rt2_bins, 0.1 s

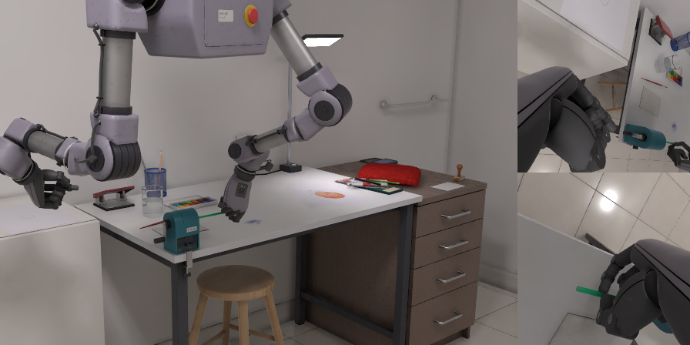R 234 -371 84, 79 -20 -59, -44 48 -76, 0, tips 14 44 108, 22 58 110, 5 45 63, -12 43 56, -28 41 51. L 359 93 225, -42 -87 -26, -71 14 69, 0, tips 21 -44 80, 20 -47 125, 5 -44 74, -11 -40 67, -27 -38 59. Base. Camera -1008 1194 660, 57 -79 -22, -81 -59 1

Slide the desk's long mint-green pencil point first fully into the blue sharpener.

0 128 130 128 128 128 128 255 128 128 128 128 128 128 128 128 128 128 128 128 128 128 128 128 128 128 128 128 128 255 128 128 128 128 128 128 128 128 128 128 128 128 128 128 128 128 128 128
